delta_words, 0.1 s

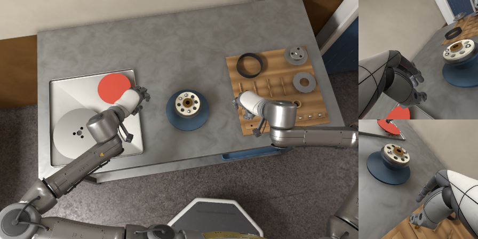R 218 1032 350, -1 100 0, -62 -1 79, 16, tips 15 28 134, 16 74 135, 7 46 79, -11 43 71. L -155 1025 385, 18 94 29, -49 34 -80, 22, tips 15 -32 134, 25 -70 136, 6 -69 136, -11 -70 131. Base. Camera 1138, -1 95 30, 100 2 0

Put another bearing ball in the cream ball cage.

R right 54 down 7 near 3 cw 9t500500500i500500500m500500501r500500500 L tipaway 0t500500500i500501500m500500500r500500500 B500500500
